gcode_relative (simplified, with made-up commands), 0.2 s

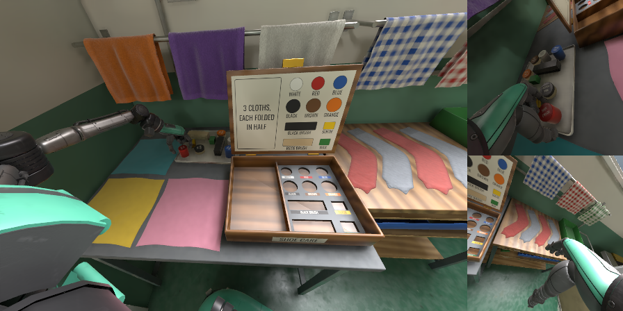R 404 -377 340, 0 0 -100, 100 0 0, 96, tips 15 -12 123, 21 106 124, 4 106 125, -13 107 122, -28 104 102. L 519 511 46, 0 0 -100, -81 58 0, 40, tips 15 -8 125, 15 -83 125, 6 -44 75, -10 -40 66, -21 -39 60. Base. Head 26 35. Camera 139 38 489, 65 36 -68, 43 -90 -6

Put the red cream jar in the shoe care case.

T2 G91 G1 X0.1 Y0.0 Z-1.3 A-0.1 B0.0 C-0.2 S36.4
T2 M100 (thumb) 0.0 -1.6 0.0
